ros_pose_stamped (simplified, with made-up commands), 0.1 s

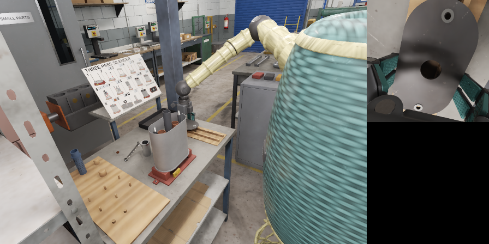R 606 -534 32, 0 0 -100, -27 -96 0, 105. Base. Camera 240 414 627, 32 -81 -49, -94 -33 -7
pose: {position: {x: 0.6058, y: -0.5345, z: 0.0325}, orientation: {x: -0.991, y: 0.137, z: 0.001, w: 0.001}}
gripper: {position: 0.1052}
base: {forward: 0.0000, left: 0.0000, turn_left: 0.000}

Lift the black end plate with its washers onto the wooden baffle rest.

pose: {position: {x: 0.6058, y: -0.5339, z: 0.0288}, orientation: {x: -0.991, y: 0.137, z: -0.001, w: 0.001}}
gripper: {position: 0.0955}
